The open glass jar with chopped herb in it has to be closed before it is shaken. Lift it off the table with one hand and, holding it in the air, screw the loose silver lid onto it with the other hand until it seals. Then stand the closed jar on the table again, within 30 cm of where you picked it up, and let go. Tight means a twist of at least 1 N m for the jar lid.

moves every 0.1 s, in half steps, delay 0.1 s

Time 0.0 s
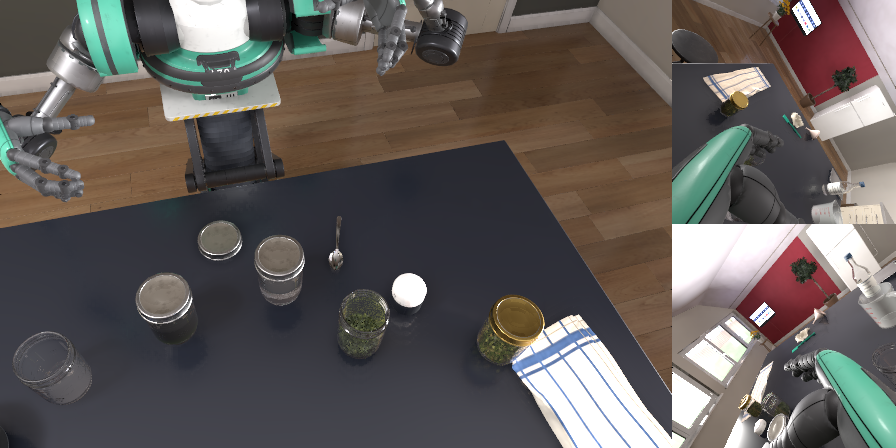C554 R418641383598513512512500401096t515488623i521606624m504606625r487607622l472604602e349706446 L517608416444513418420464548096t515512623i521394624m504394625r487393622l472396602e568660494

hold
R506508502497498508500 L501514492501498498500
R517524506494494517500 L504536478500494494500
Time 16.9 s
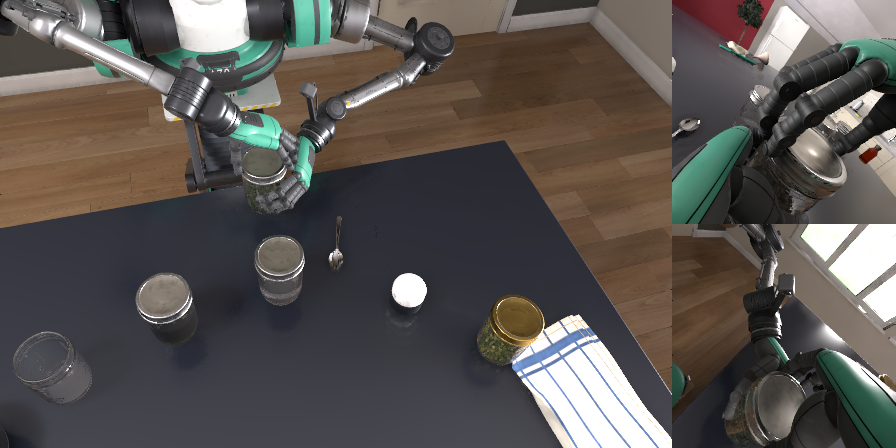C554 R478679417501600501592499539081t510500624i523595625m505596626r488591622l473591609e380612430 L477695414412531464462500592066t515496624i521416625m504414626r488412622l473412609e568682515

hold
hold
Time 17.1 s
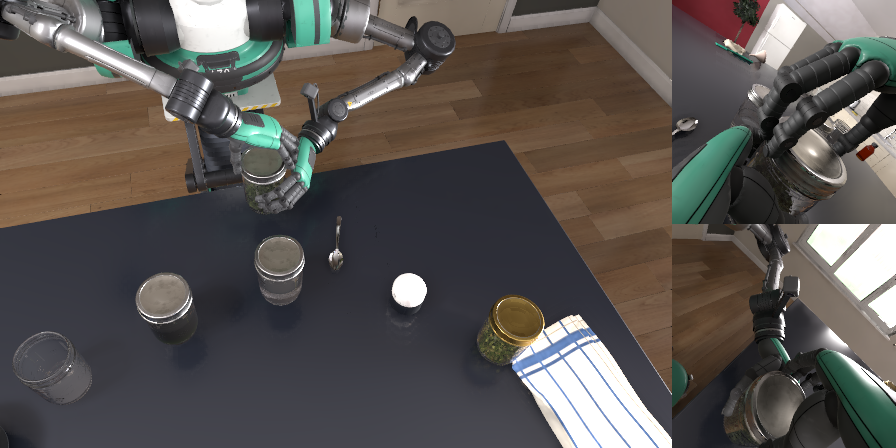C554 R478680416501600501591499541081t513500624i523595625m504596625r487590622l473591609e380613430 L477695413412531464462500593066t514496624i521416625m504414626r488412622l473412609e568682516

Rt516544494m499486499
Rt509521501i497488501m499493500r500498500
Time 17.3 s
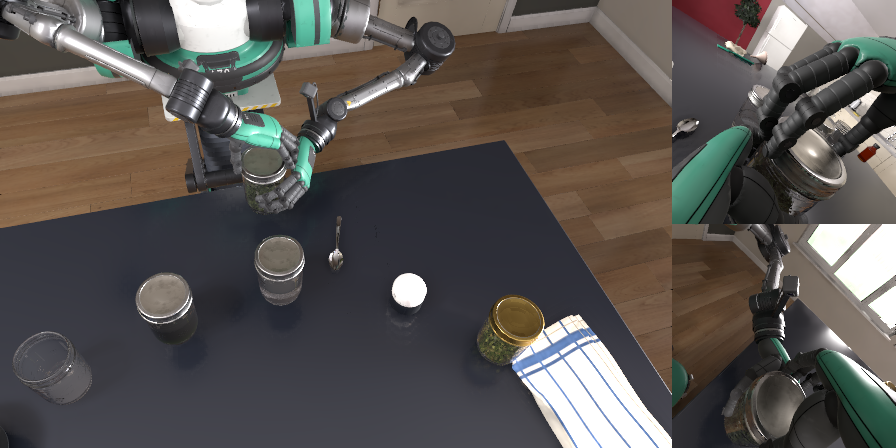C554 R478679417501600500591499541081t513500624i523595625m504596625r487590622l473591609e380613430 L477695413412531463462501592066t514496624i522416625m504414626r488412622l473412609e568682515

Rt500499500i500501500m500500501r500501500 Lt506457493l500505501
Rm500501500
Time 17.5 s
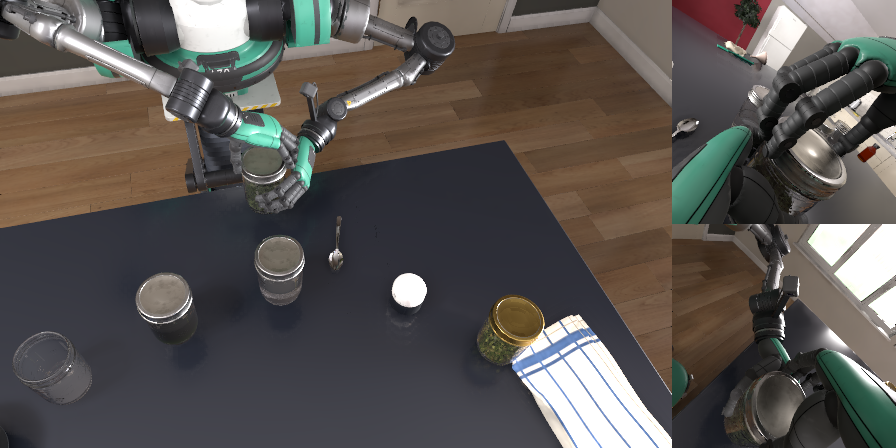C554 R478679417501600500591499541081t513499624i523595625m504596625r487590622l473591609e380613430 L477695413412531463462501592066t514496624i522416625m504414626r488412622l473412609e568682516

Rt502499500i500502500m500502500r500502500l500502499 L500498500
Rt503499501i500502500m500502500r500502500l500503499
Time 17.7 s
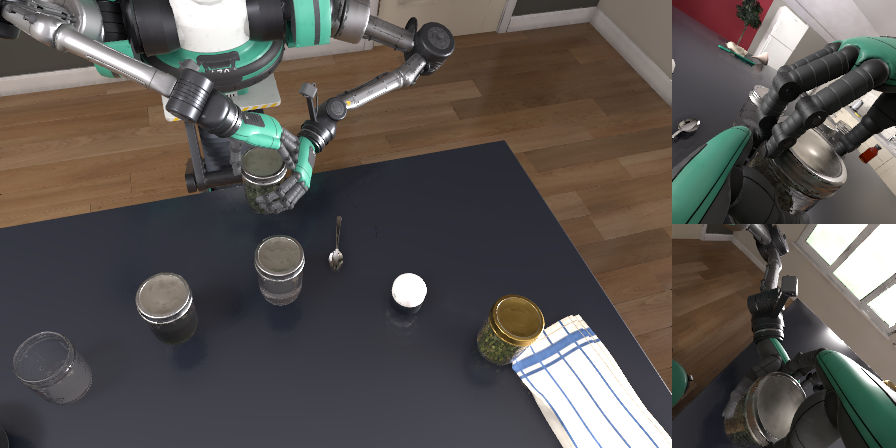C554 R478679417501600501592499540085t511497624i523596625m504597626r487592622l473591609e380613430 L477695413413531462460500592066t517496624i521416625m504414626r488412622l473413609e568683515

Rt501498500i500503500m500503500r500503500l500504498
Rt502494500i499505500m500506500r501512500l500508497
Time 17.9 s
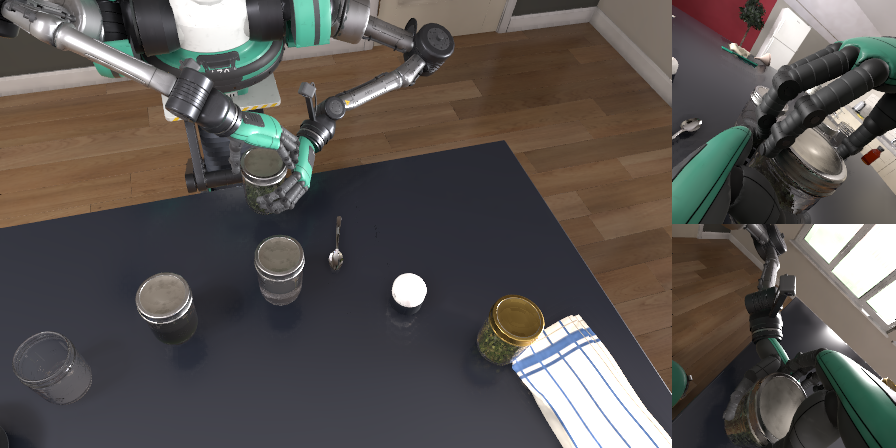C554 R478679417501600501592499538088t513496624i523598625m504599626r487593622l473591608e380612431 L477695413414532461459500591066t518496624i521416625m504414625r488412622l473414609e567683515

R500500500m500504500l500508497
Rr501508499 Lt500457493
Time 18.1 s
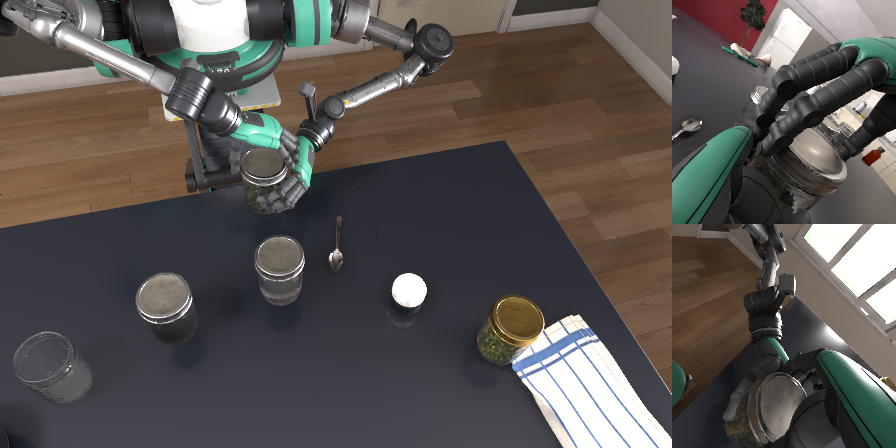C554 R478679417501600500592499538092t513494624i523601625m504601626r487597622l473593608e380612431 L477695413414531461459500591066t518496624i521416625m504414625r488413622l473414609e567683515

Ri499500500r500501499l499506497 L499498502500502500500
R499488502t501497499i499503499m500503500r500503500l499506497
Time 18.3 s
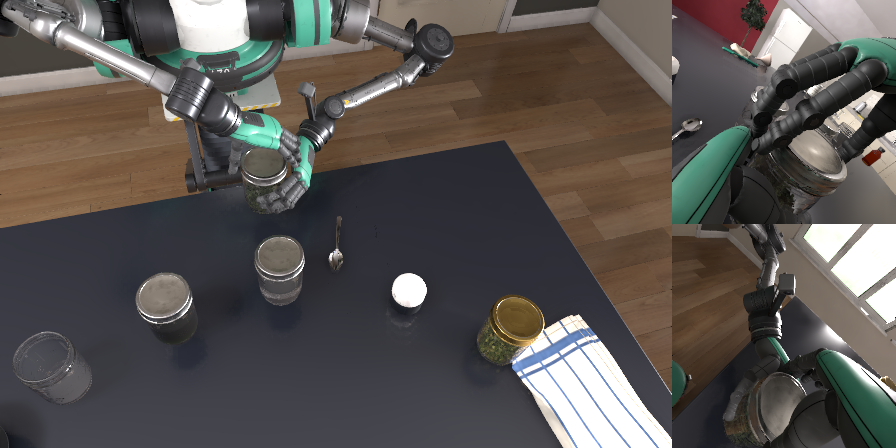C554 R478680417501600500593499538096t514491624i522603625m504603626r488604622l473599605e380612431 L477695413414531461459500591066t518496624i521416625m504414625r488413622l472414609e567683515

R499470502r500503500
R496450499500496500500
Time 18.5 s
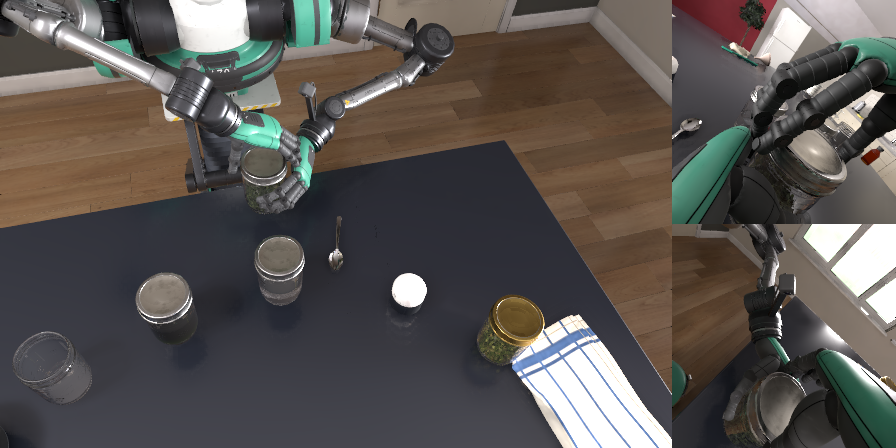C554 R478679417501600500593499538096t515490624i521603625m504604626r488605621l472602604e380612431 L477695413413531461459500591066t518496624i521416625m504414625r488412622l472414609e567683515

R490438499500488500500
R479442494500474500500 L516498497500496500500t499457493l501504501
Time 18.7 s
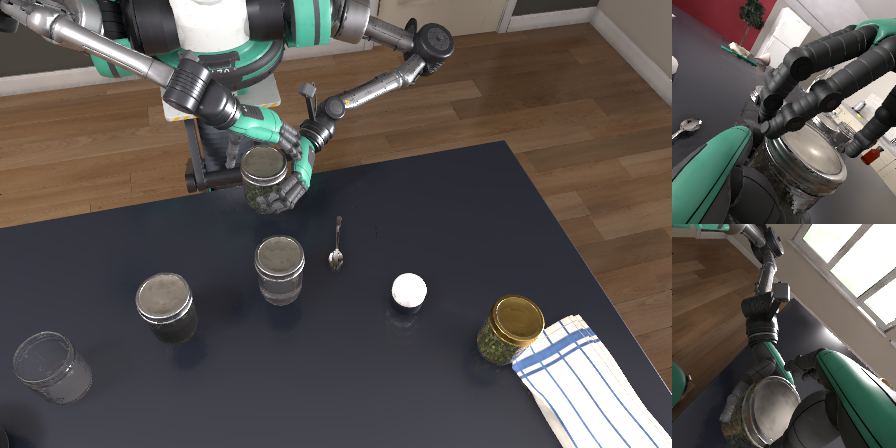C554 R478674417501600501592499539096t515488623i521605624m504606626r488607622l472604602e379611432 L477695413413531461459500591066t518496624i521416625m504414625r488412622l472414609e567683515

R463456491500458500500 L540498489500488500500
R453468488500446500500 L567498479500478500500
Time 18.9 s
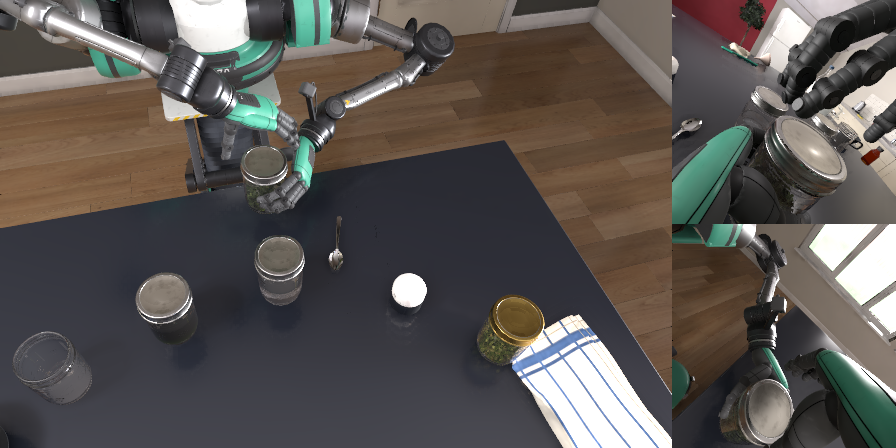C554 R476668416501600500589499546096t515488623i521606624m504606626r488607621l472604602e378611432 L478695413414531461459500591066t517496624i521416625m504414625r488412622l472414609e568683516

R452470487497442501500 L589496470500470500500
R453472488496442501500 L605496467501466498500l501503501
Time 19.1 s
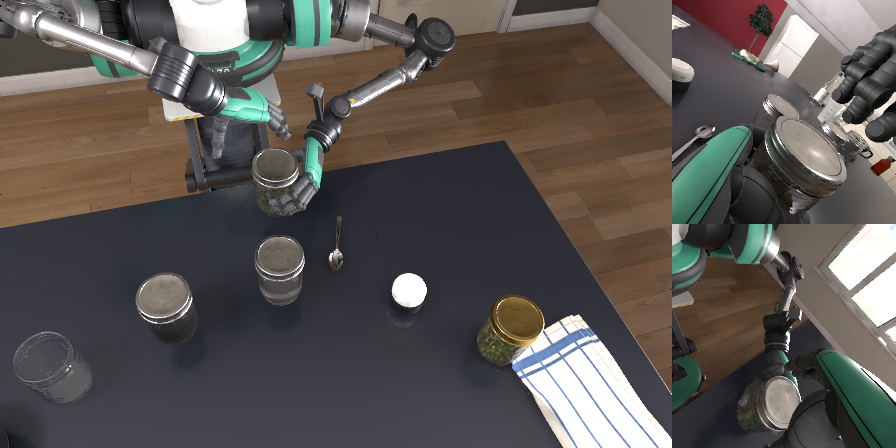C554 R471664415501600500578499562096t515488623i521606624m504606626r488607621l472604602e378614430 L485695411417531454452500588066t517496624i521416625m504414625r488412622l473413609e568681519

R455474490493442502500 L612496466501464498500
R455478490487444502500 L612496466500464500500
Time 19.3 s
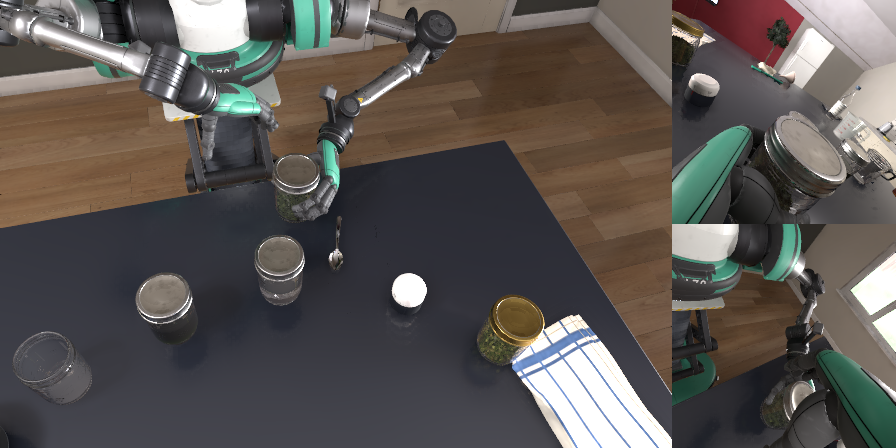C554 R467661413501600499564500577096t515488623i521606624m504606626r488607621l472604602e378616428 L496694407423531445442500581066t517496624i521416625m504414625r488412622l473413609e569678522

R457482491483446500500e502494505 L613496464500462500500
R458484493477448498500 L613496464500462500500
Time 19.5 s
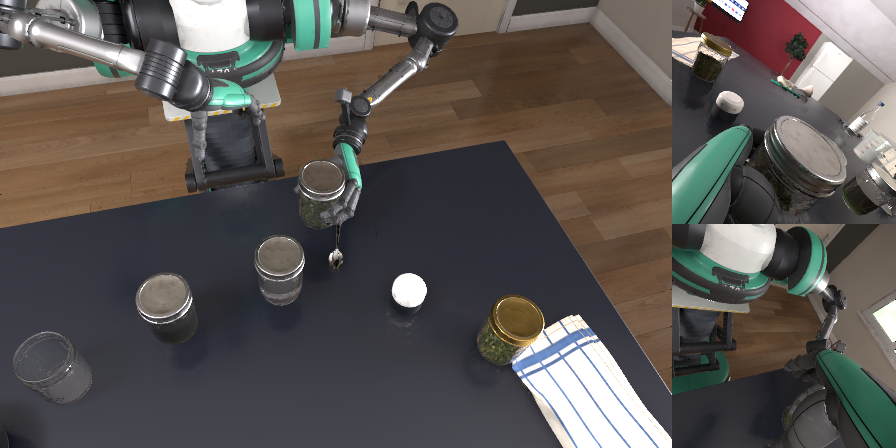C554 R462659412502600495547504588096t515488623i521606624m504606626r488607621l472604602e379617427 L509694403431531435432500573066t516496624i521416625m504414626r488412622l473413609e569675524

R459486496472448496500 L610498465501462498500e503490499
R462490495468452495500 L603508469501466498500
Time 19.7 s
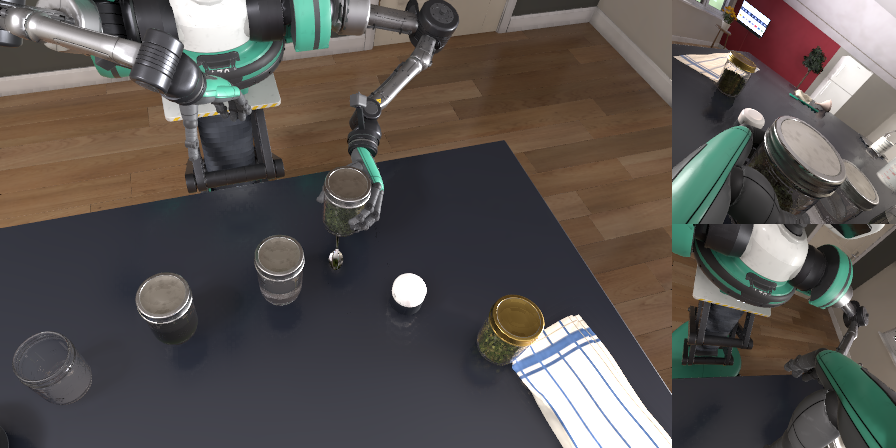C554 R457657410506599486525512596096t515488623i521606624m504606626r488607621l472604602e377615429 L524694398443531424420500560066t516496624i521416625m504414626r488412622l473413609e569673525

R463494495467456492500 L589522470500472500500
R467496497469460493500 L562538480500482500500
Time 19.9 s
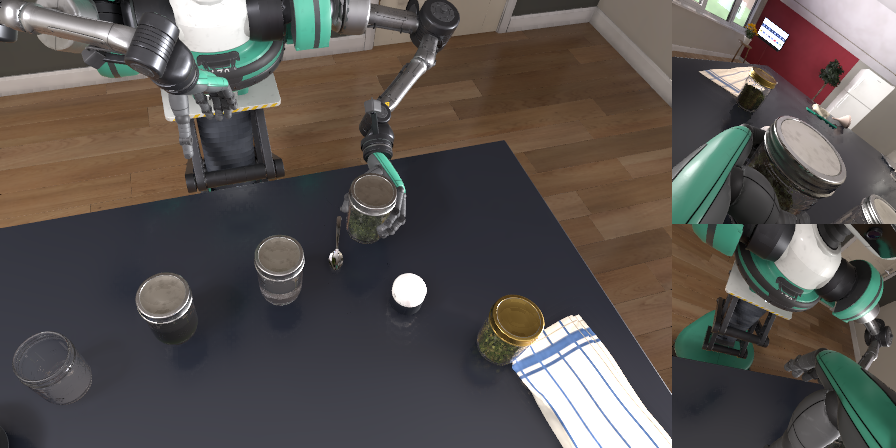C554 R454656409510597478513521597096t515488623i521606624m504606626r488607621l472604602e375615429 L533694396450532419415500553066t516496624i521416625m504414626r488412622l473413609e569673524

R471496498472464494500 L534548489t499457493l501502500
R475496498478472496500 L511546498
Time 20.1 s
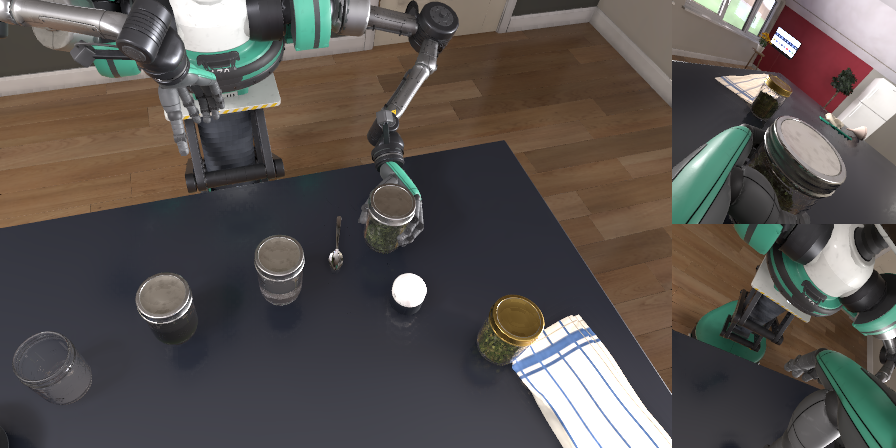C554 R450655408519593467496534594096t515488623i521606624m504606626r488607621l472604602e370615431 L541700393456531416411500546066t516496624i521416625m504414625r488412622l473413609e569677523

R481496500482480496500 L504536501500498500500
R489498500491488497500 L499520502l501504501
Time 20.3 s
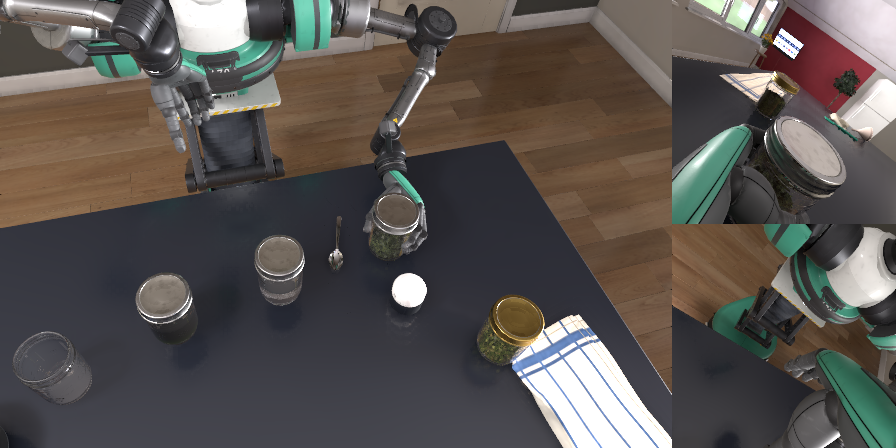C554 R448655408523590463489540591096t515488623i521606624m504606626r488607621l472604602e368615432 L542704393456532416411500546066t515496624i521416625m504414625r488412622l473412609e569678523

R496498501496494499500
hold
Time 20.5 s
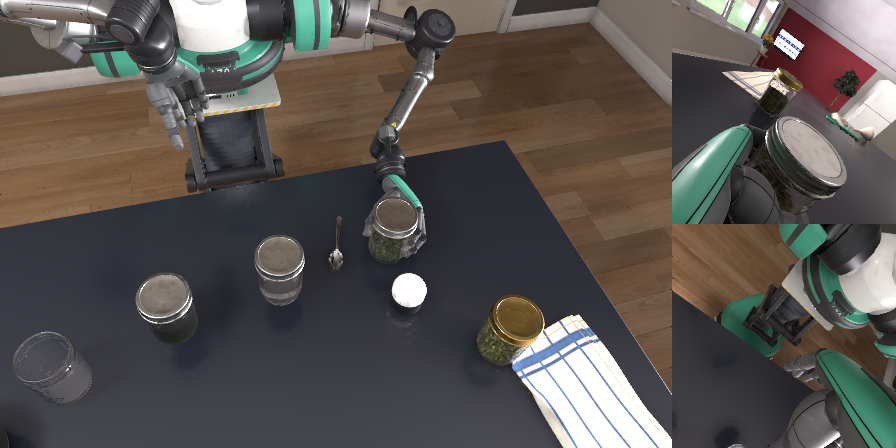C554 R447655408526588461485544589096t515488623i521606624m504606626r488607621l472604602e366616432 L542706393457531415411501545066t515496624i521416625m504414625r488412621l473412609e568679523

hold
hold
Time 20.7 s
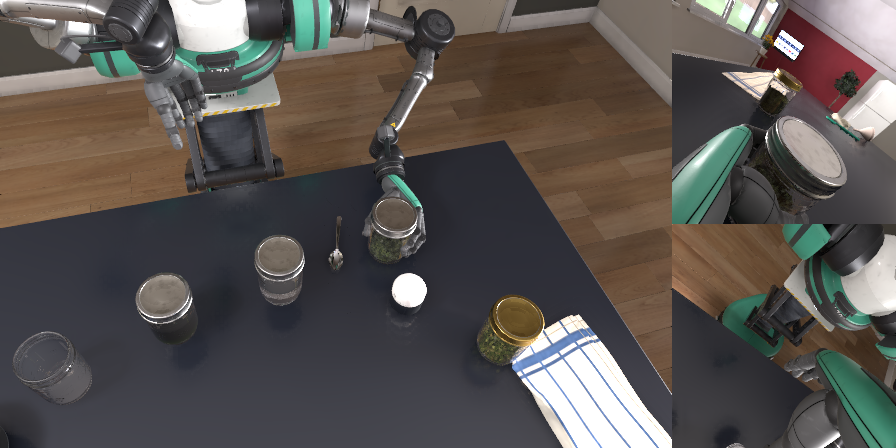C554 R447655408526588461485544588096t515488623i521606624m504606626r488607621l472604602e366616432 L542706393457531415411501545066t515496624i522416625m504414625r488412621l473412609e568679523

R500500500 L500504500
hold
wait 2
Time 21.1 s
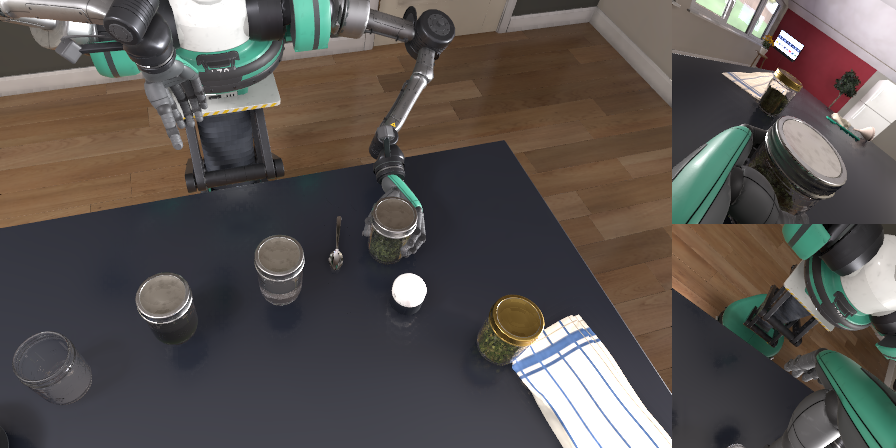C554 R447655408526588461485544589096t515488623i521606624m504606626r488607621l472604602e366616432 L542706393457532415411501545066t515496624i521416625m504414625r488412621l473412609e568679523

L500500500500500500500
Lt502457493i499524497m500514497l500504501
R500500500
R500500500
L500498500500500500500
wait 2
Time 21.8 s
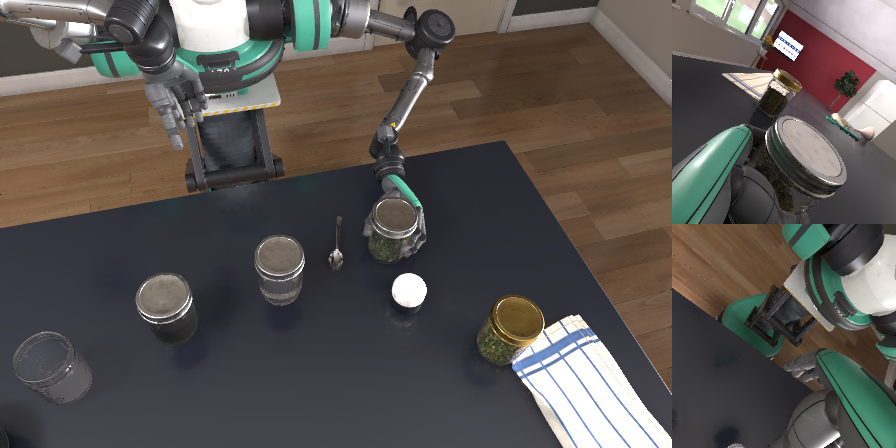C554 R447655408526588461485544589096t515488623i521606624m504606626r488607621l472604602e366616432 L542706393457532415411502545066t516496624i521416625m504414625r488412621l473412609e568679523

hold
L500498500500500500500
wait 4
Lt500478499i500513499m500507499r500503500l500502500
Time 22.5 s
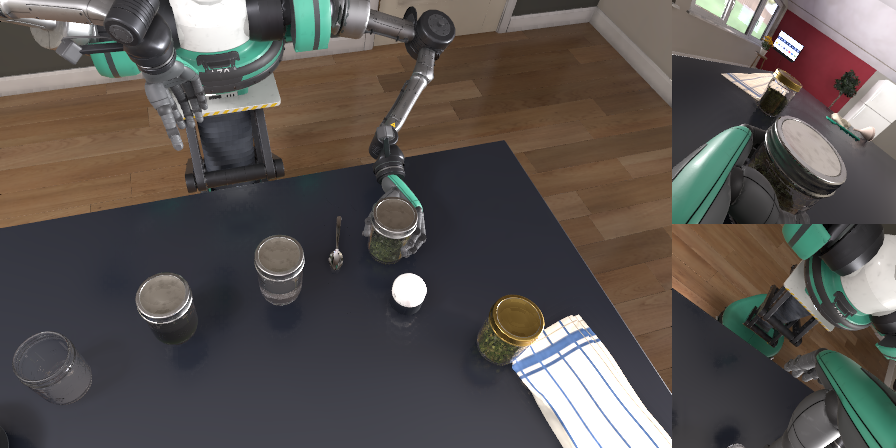C554 R447655408526588461485544589096t515488623i521606624m504606626r488607621l472604602e366616432 L542706393457532415411502545066t516496624i521416625m504414625r488412621l473412609e568679523

Lt501500500i500501500m500501500r500501500l501500500
Lt500501500i500499500m500499500r500499500l500499500
Lt500501500i500499500m500499500r500498500l500500501
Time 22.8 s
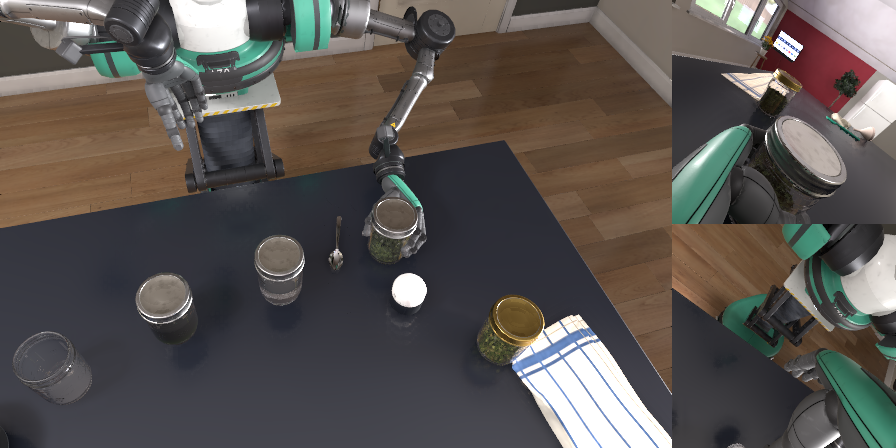C554 R447655408526588461485544589096t515488623i521606624m504606626r488607621l472604602e366616432 L542706393457532415411502545069t516497624i521414625m504413625r488411622l473412609e568679523

L499500502t500501500i500499500m500498500r500497500l500499500
Lt500502500i500498500m500497500r500497500
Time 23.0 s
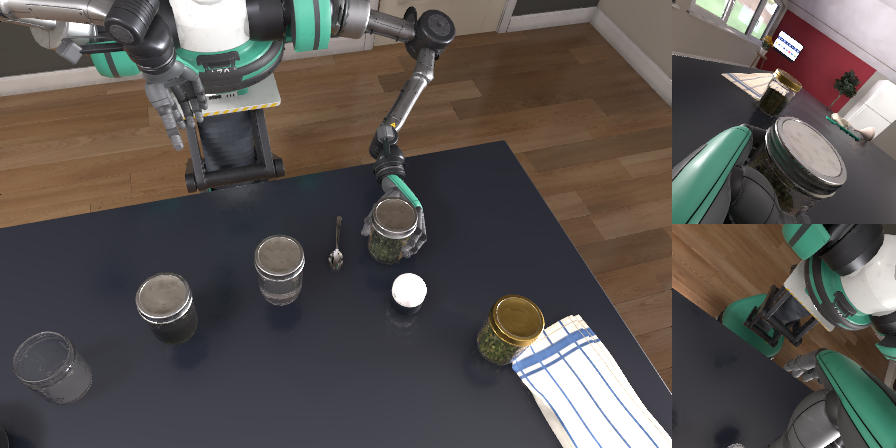C554 R447655408526588461485544589096t515488623i521606624m504606626r488607621l472604602e366616432 L542706393457532415411502545071t516498624i521413625m504412625r488410622l473411609e568679523

Lt499507500i500490500m500491500r500492500l500493497
Lt499512500i500483500m500487500r500488500l500489495
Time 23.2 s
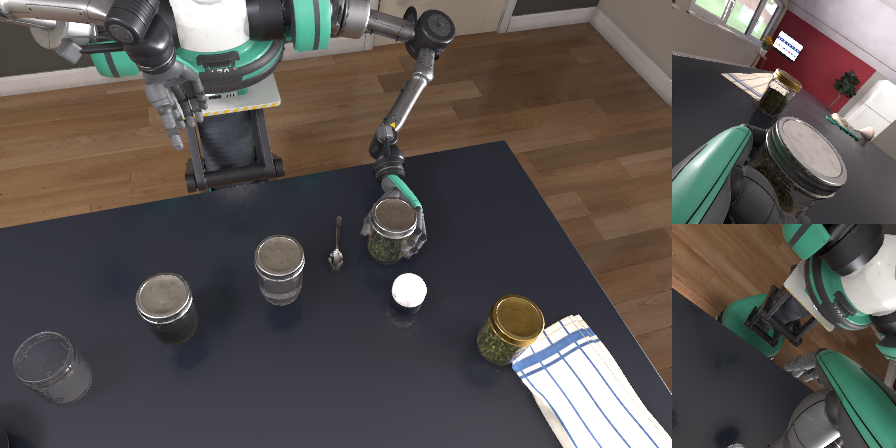C554 R447655408526588461485544589096t515488623i521606624m504606626r488607621l472604602e366616432 L542706393457532415411502545074t516500624i521412625m504410625r488408622l473410609e568679523

Lt499512499i500487500l499488495
Lt500504500r500495500l499494497
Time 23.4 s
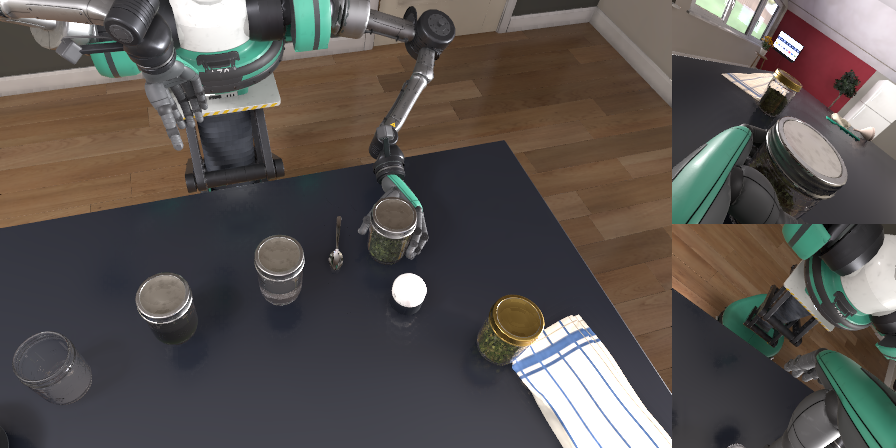C554 R447655408526588461485544589096t515488623i521606624m504606626r488607621l472604602e366616432 L542706393457532415411502545096t515510624i521397625m504400626r488398622l473401605e568679523

hold
Lt500497501l500499500
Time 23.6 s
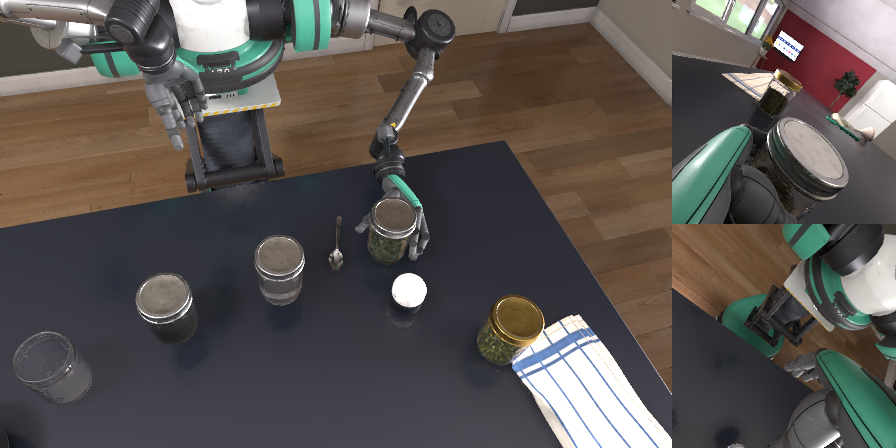C554 R447655408526588461485544589096t515488623i521606624m504606626r488607621l472604602e366616432 L542706393457532415411502545096t515512623i521398626m504398626r488397622l472399604e568679523

L504494508501500503500t500501500i500495499m500495500r500496500l500498499
L513488524i500494498
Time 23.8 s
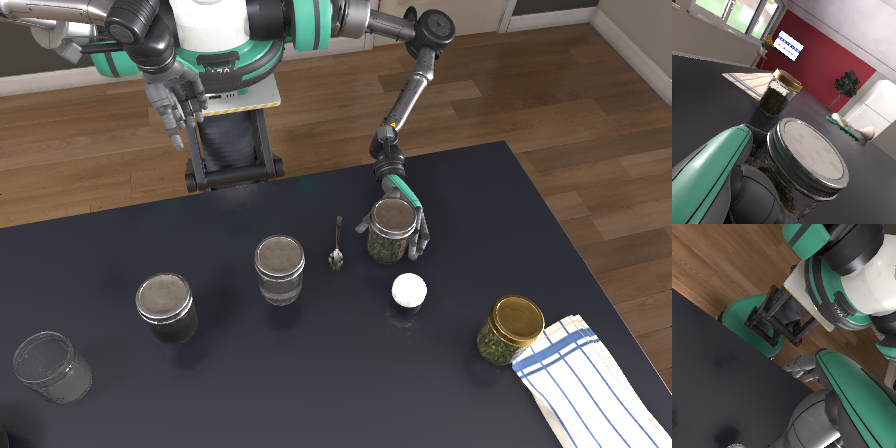C554 R447655408526588461485544589096t515488623i521606624m504606626r488607621l472604602e366616432 L542706393457532415411501545096t515511623i521398626m504397626r488396622l472398603e568679524

L515484529l500498499
L509488522i500498500
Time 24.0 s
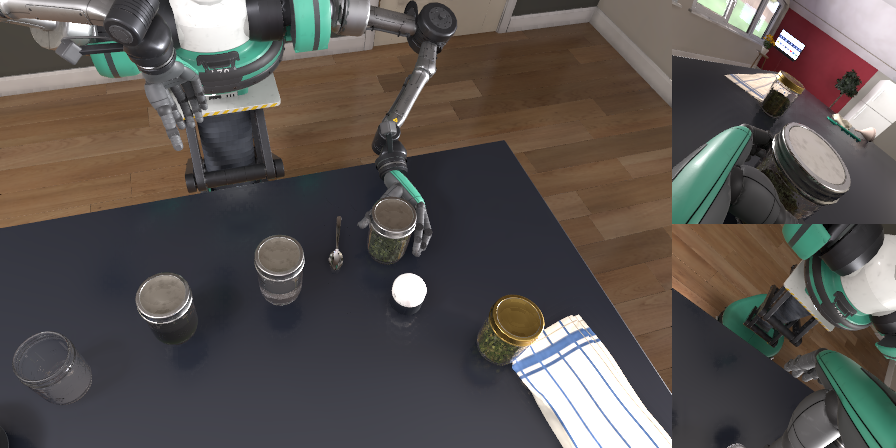C554 R447655408526588461485544589096t515488623i521606624m504606626r488607621l472604602e366616432 L544704396457532415411501545096t515512623i521394624m504394626r488393622l472397603e569676525

L506492513i500501500
L505494510
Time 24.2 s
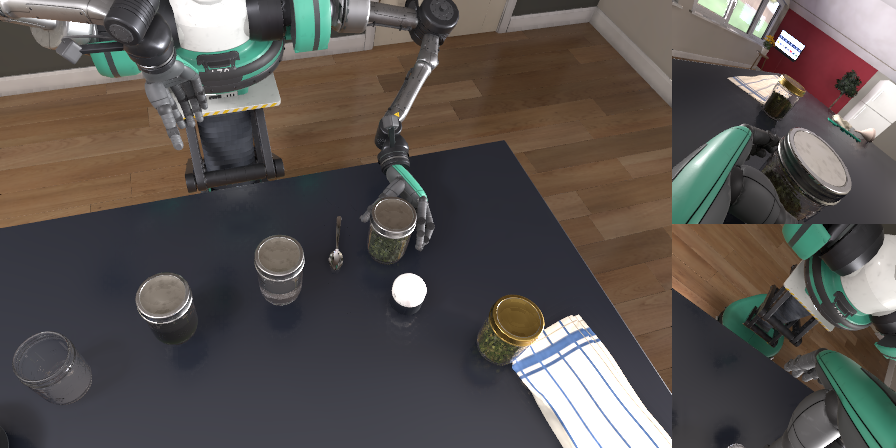C554 R447655408526588461485544589096t515488623i521606624m504606626r488607621l472604602e366616432 L545703398457532415411501545096t515512623i521394624m504394626r488393622l472396602e569672527

L505494510
L507492511i500497499
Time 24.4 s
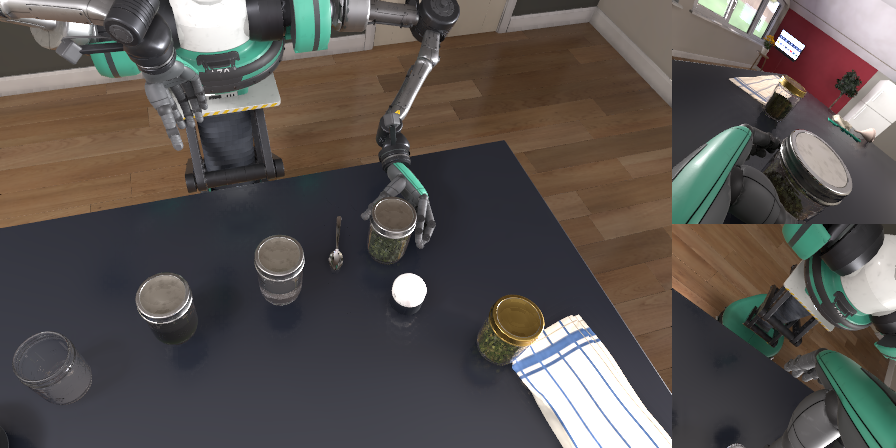C554 R447655408526588461485544589096t515488623i521606624m504606626r488607621l472604602e366616432 L545703399457532415411500545096t515512623i521398625m504394626r488393622l472396602e569670528

L506492508e500490511
L506492508e499496510
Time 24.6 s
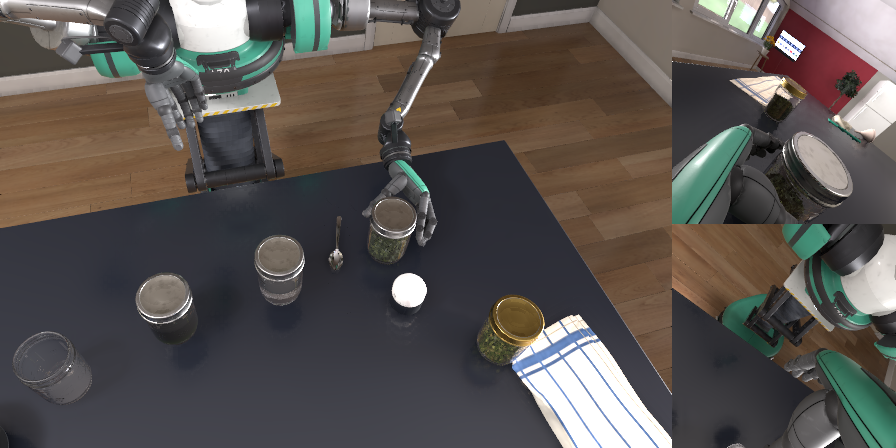C554 R447655408526588461485544589096t515488623i521606624m504606626r488607621l472604602e366616432 L546701400457532415411501545096t515512623i521397625m504394626r488393622l472396602e570667529

L505494510e499496515
L505492510499502502500e499494515
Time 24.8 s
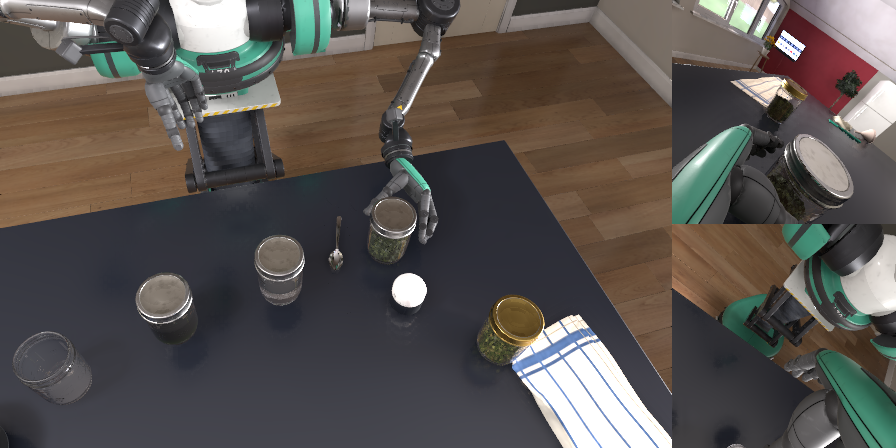C554 R447655408526588461485544589096t515488623i521606624m504606626r488607621l472604602e366616432 L546701401457532415411501545096t515512623i521396625m504394626r488393622l472396602e569667530

L502486511e493520525
L510470520500500500500e480558550
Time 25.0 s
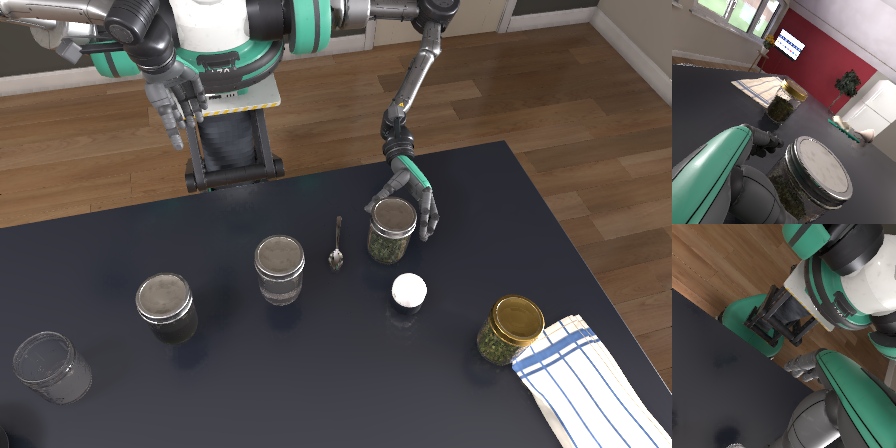C554 R447655408526588461485544589096t515488623i521606624m504606626r488607621l472604602e366616432 L547700402456531416411500546096t515512623i521395625m504394626r488393622l472396602e569667531

L521458531e471564562
L525446537
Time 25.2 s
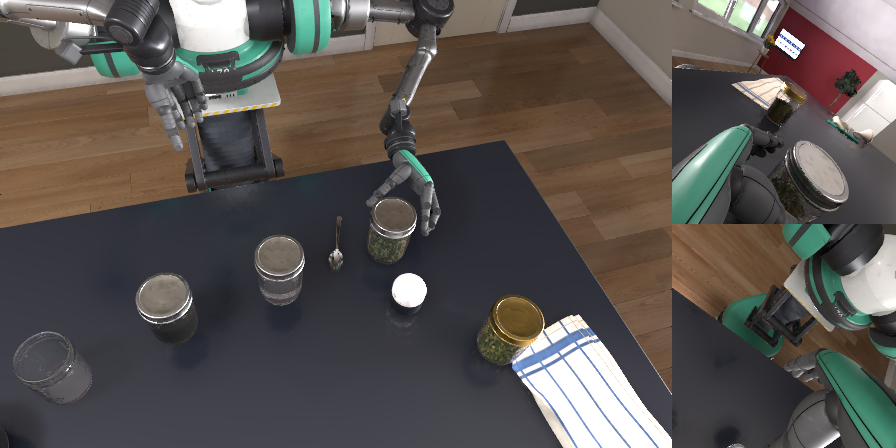C554 R447655408526588461485544589096t515488623i521606624m504606626r488607621l472604602e366616432 L548697404456532416411499546096t515512623i521395625m504394626r488393622l472396602e567672536

L521434537
L516432531499500497500
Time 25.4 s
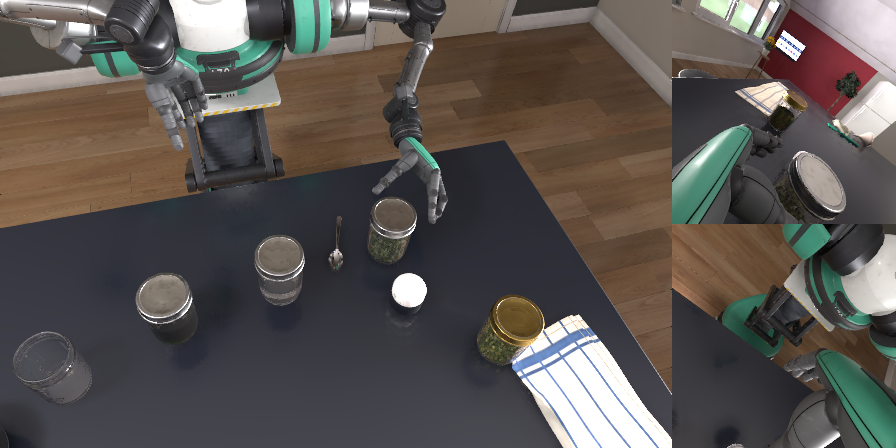C554 R447655408526588461485544589096t515488623i521606624m504606626r488607621l472604602e366616432 L550692408456531416411499546096t515512623i521395625m504394626r488393622l472396602e564676542

L513444522
L508464513
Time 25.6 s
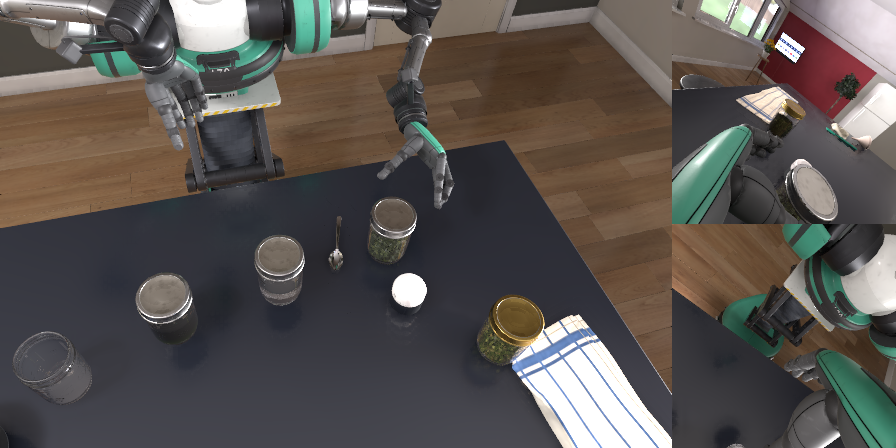C554 R447655408526588461485544589096t515488623i521606624m504606626r488607621l472604602e366616432 L552685412457532416411500546096t515512623i521395625m504394626r488393622l472396602e562677547

hold
L502496501
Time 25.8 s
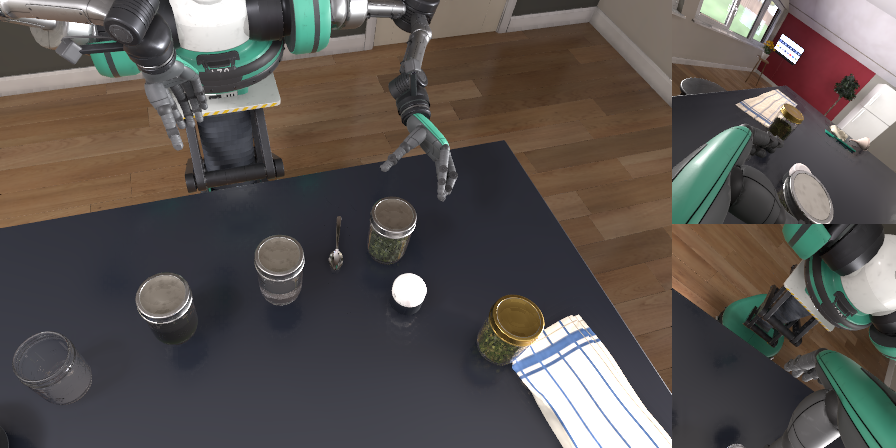C554 R447655408526588461485544589096t515488623i521606624m504606626r488607621l472604602e366616432 L552682413457532416411500546096t515512623i521395625m504394626r488393622l472396602e562677548

hold
hold
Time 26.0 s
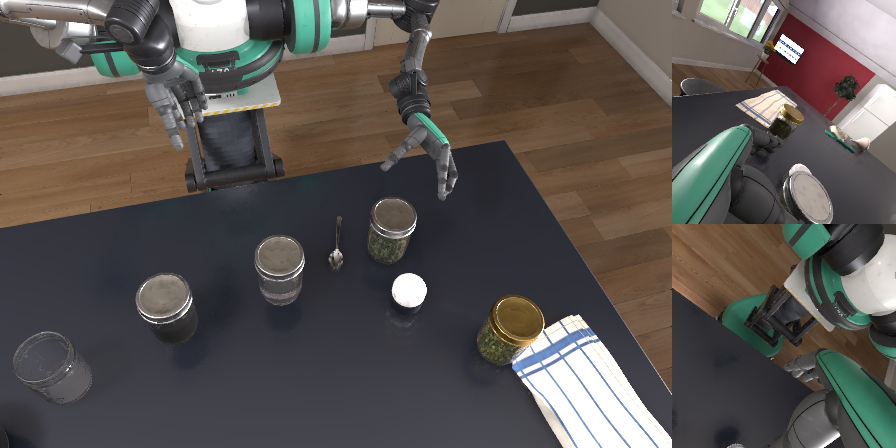C554 R447655408526588461485544589096t515488623i521606624m504606626r488607621l472604602e366616432 L552682413457531416411500546096t515512623i521395625m504394626r488393622l472396602e561677548

hold
hold
